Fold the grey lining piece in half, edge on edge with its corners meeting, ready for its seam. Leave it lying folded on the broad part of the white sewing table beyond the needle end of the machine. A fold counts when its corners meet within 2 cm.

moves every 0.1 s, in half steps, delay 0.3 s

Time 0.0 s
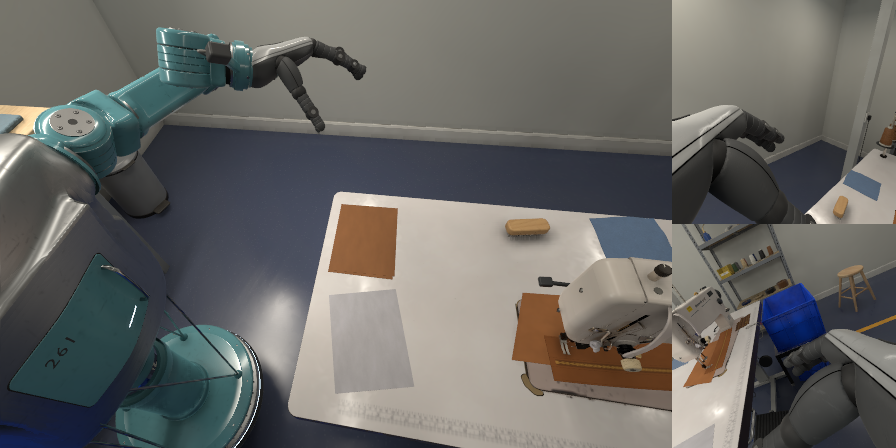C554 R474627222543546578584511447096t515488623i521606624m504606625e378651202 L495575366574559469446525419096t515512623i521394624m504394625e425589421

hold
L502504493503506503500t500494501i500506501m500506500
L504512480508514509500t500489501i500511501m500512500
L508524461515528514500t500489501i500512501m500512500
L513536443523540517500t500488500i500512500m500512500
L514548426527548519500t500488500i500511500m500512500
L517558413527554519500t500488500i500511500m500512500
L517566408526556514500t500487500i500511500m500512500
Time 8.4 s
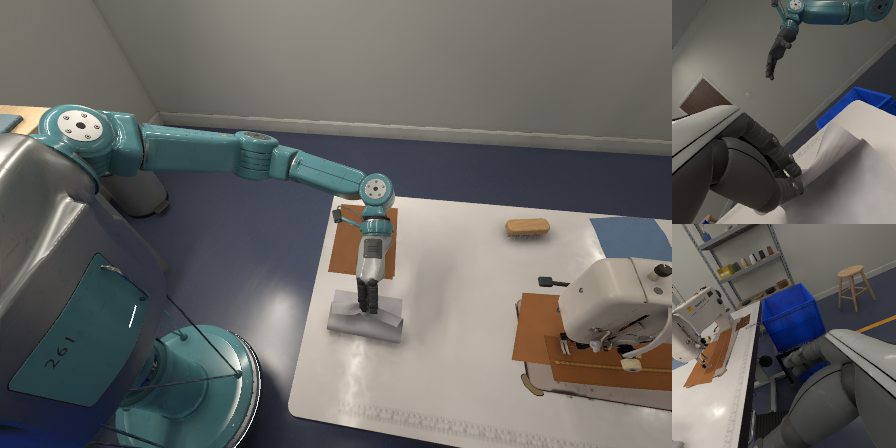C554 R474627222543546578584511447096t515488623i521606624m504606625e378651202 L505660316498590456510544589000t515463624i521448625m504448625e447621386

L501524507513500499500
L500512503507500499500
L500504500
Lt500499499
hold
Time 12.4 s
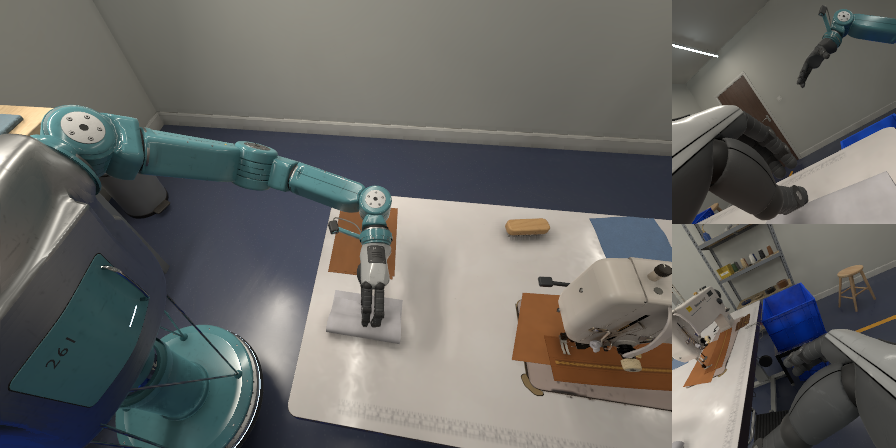C554 R474627222543546578584511447096t515488623i521606624m504606625e378651202 L504658306488577437489562578021t515471625i521435625m504435625e446627381

L502520509
L502508514
L503500519
L503498519
L502492511
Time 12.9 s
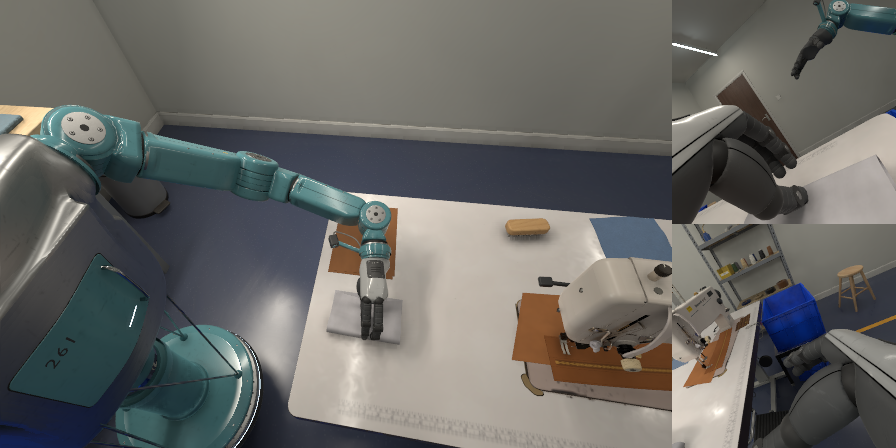C554 R474627222543546578584511447096t515488623i521606624m504606625e378651202 L504665306488577437489562578021t515471625i521435625m504435625e445629378

L501484504
L501474504
L502468511
L501470531
L500478551
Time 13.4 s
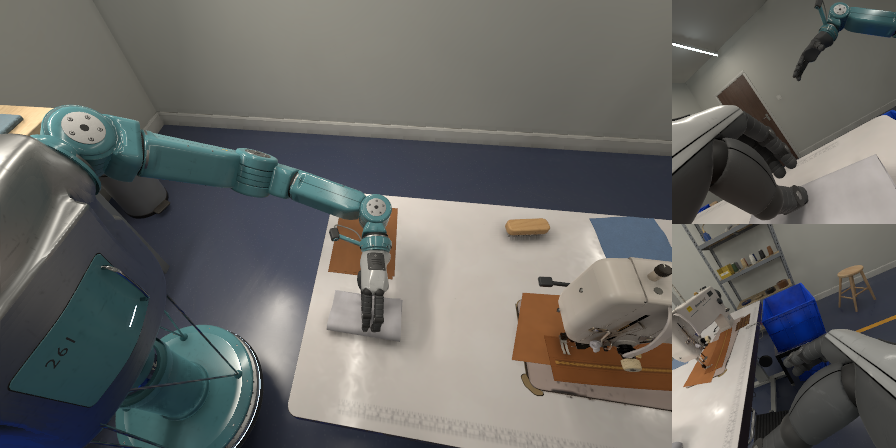C554 R474627222543546578584511447096t515488623i521606624m504606625e378651202 L504662309488577437489562578021t515471625i521435625m504435625e445628380

L501484561e495482534
L502484562
L500484564
L499484562
L499484562
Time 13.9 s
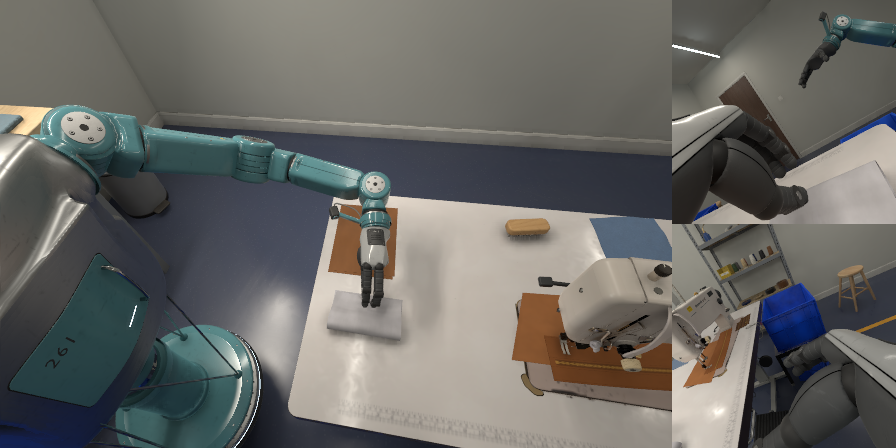C554 R474627222543546578584511447096t515488623i521606624m504606625e378651202 L505655322489577437489562578021t515471625i521435625m504435625e444624388

L501484561
L502482562
L501484558
L499492535
L499498511
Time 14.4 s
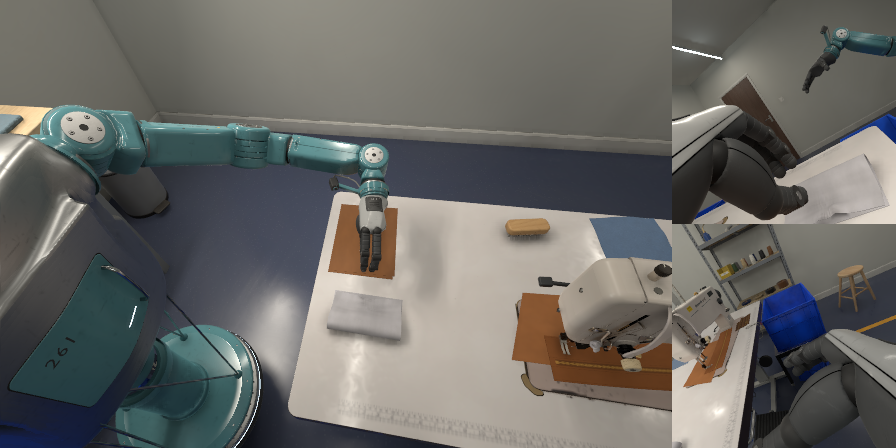C554 R474627222543546578584511447096t515488623i521606624m504606625e378651202 L505651339489577437489562577021t515471625i521435625m504435625e442620394

hold
hold
L490492501497500503500t500505500i500495500m500495500
L479482503496500504500t500511500i500489500m500489500
L464470505493500504500t500516500i500484500m500485500e468496539
L456462504490500501500t500518500i500482500m500483500e459494547
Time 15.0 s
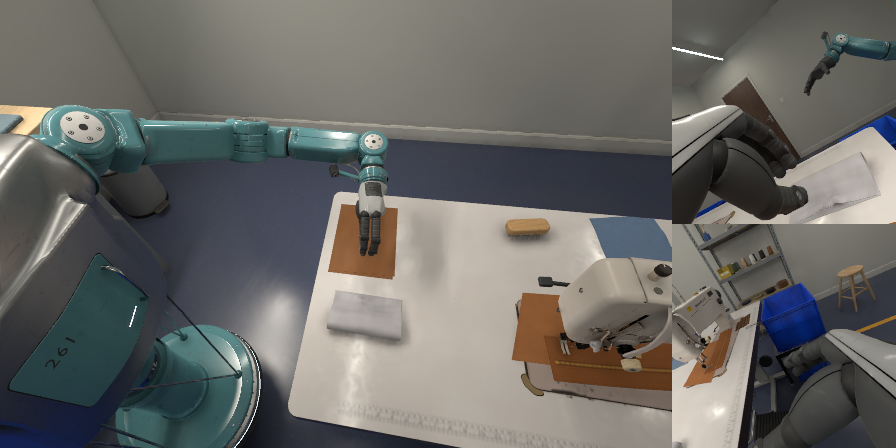C554 R474627222543546578584511447096t515488623i521606624m504606625e378651202 L505650343488577437488562577021t515471625i521435625m504435625e441619396

L449458505489500502500t500517500i500484500m500484500e453494547
L447456507487500503500e453492544
L454462506489502502500
L466472504490502501500
L481484503
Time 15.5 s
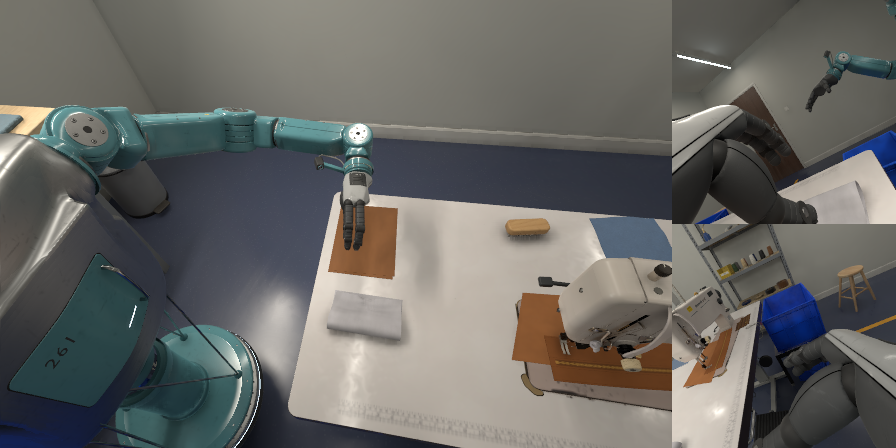C554 R474627222543546578584511447096t515488623i521606624m504606625e378651202 L494640344487571431487568572066t515494625i521412625m504413625e430618408

hold
L500500500
hold
hold
hold
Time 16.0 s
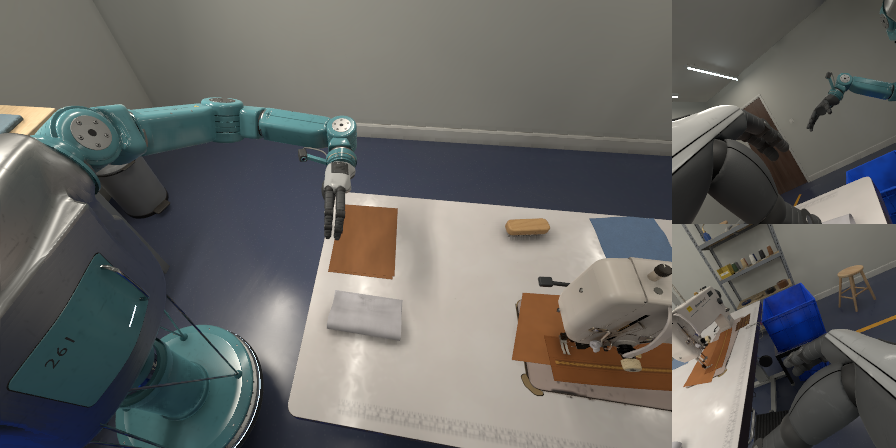C554 R474627222543546578584511447096t515488623i521606624m504606625e378651202 L487635345486567427487572569073t515497625i521410625m504409625e426617412

hold
hold
hold
hold
hold
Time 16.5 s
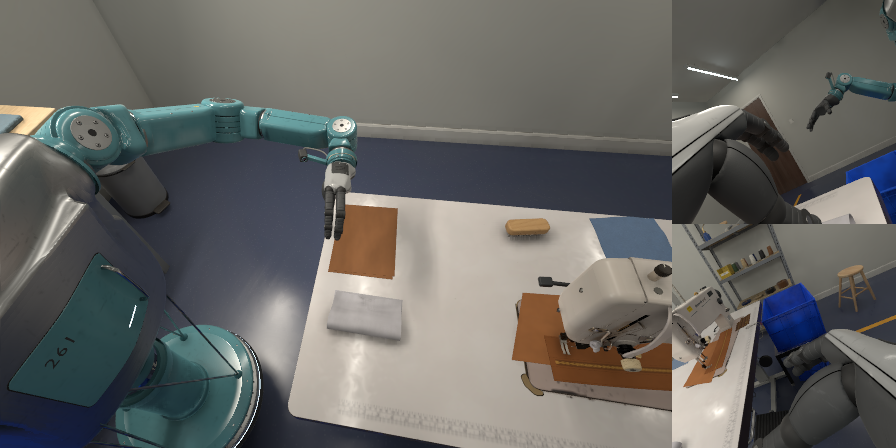C554 R474627222543546578584511447096t515488623i521606624m504606625e378651202 L487635345485567427487572569073t515497625i521410625m504409625e426617411

hold
hold
hold
hold
hold
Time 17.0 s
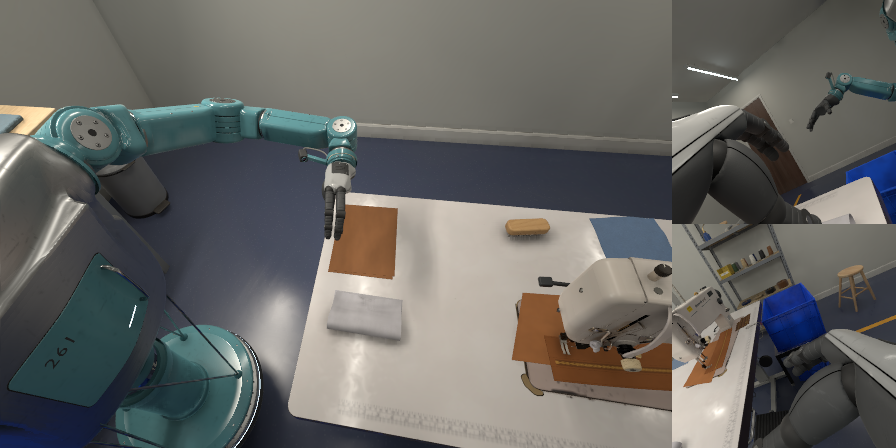C554 R474627222543546578584511447096t515488623i521606624m504606625e378651202 L487635345485567427487572569073t515497625i521410625m504409625e426617411

done
